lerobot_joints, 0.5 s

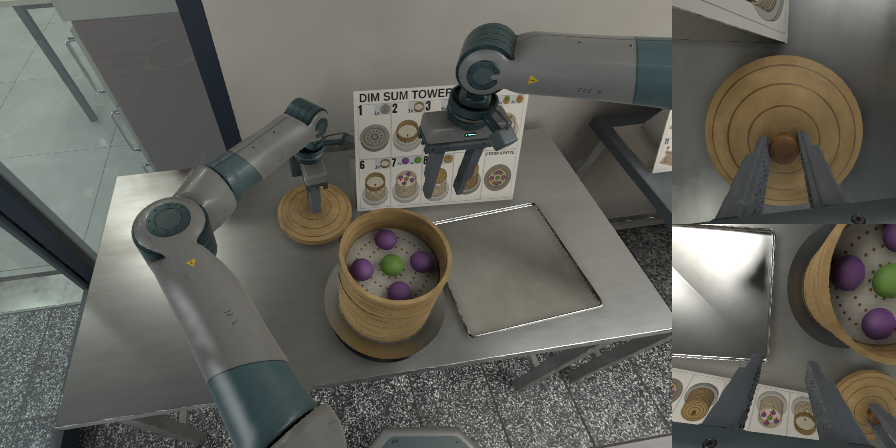R joints 123 6 -106 82 -56 83 62, 583 58 257, -1 0 -100, -14 99 0, 49. L joints 95 40 -98 78 95 -86 -38, 710 318 57, 0 0 -100, -96 -27 0, 31. Torso joints 580. Base. Camera 122 256 802, 57 1 -82, 0 -100 -1
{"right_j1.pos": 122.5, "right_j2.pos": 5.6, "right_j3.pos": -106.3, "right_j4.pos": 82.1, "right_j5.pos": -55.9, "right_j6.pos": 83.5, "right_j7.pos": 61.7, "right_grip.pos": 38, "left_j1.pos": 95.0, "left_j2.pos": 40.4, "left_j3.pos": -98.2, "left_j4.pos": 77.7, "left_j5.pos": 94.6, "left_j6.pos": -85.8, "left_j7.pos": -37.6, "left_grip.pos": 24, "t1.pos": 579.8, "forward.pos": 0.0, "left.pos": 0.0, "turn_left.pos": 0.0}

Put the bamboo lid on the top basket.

{"right_j1.pos": 116.7, "right_j2.pos": 11.5, "right_j3.pos": -111.6, "right_j4.pos": 84.5, "right_j5.pos": -62.0, "right_j6.pos": 78.3, "right_j7.pos": 57.0, "right_grip.pos": 38, "left_j1.pos": 94.8, "left_j2.pos": 40.4, "left_j3.pos": -98.3, "left_j4.pos": 77.5, "left_j5.pos": 94.6, "left_j6.pos": -85.7, "left_j7.pos": -37.7, "left_grip.pos": 12, "t1.pos": 580.6, "forward.pos": -0.1, "left.pos": 0.2, "turn_left.pos": 0.0}
